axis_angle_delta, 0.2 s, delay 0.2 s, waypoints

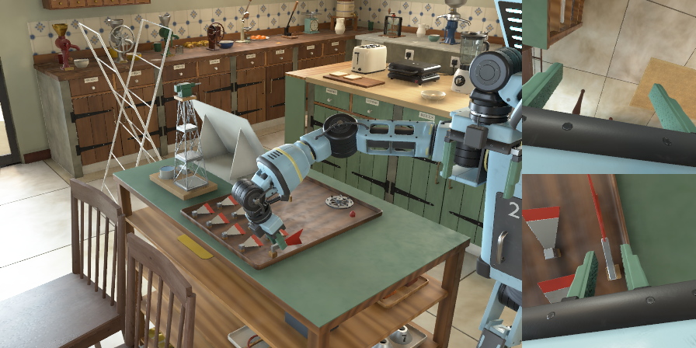R 361 -608 925, -48 5 -87, 7 100 2, 31. L 361 -64 1305, 0 0 -100, 0 100 0, 110. Base. Camera 1226 328 1692, -60 -70 -40, -76 65 -1

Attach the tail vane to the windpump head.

right position: -0.5 0.1 -0.8; rotation: 0.37 -0.93 0.07 0.2
left position: 0.0 0.0 0.1; rotation: -0.12 -0.98 -0.19 0.2
base: 0.0 0.0 0.0
